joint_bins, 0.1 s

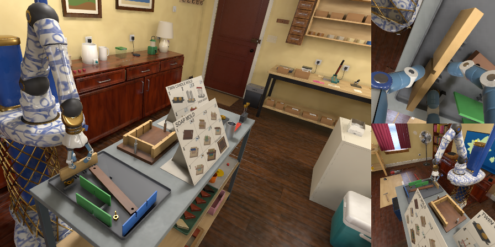R joints 4 24 -5 133 5 24 -11, 386 -51 904, -1 0 -100, 100 -5 -1, 39, tips 0 -21 147, 26 15 146, -26 15 147. Torso joints 583. Base. Camera 1097 -512 1549, -40 79 -47, 85 51 13

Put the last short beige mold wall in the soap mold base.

129 130 128 128 128 126 127 69 128 128 128 128 128 128 128 128 128 128 128 128 128
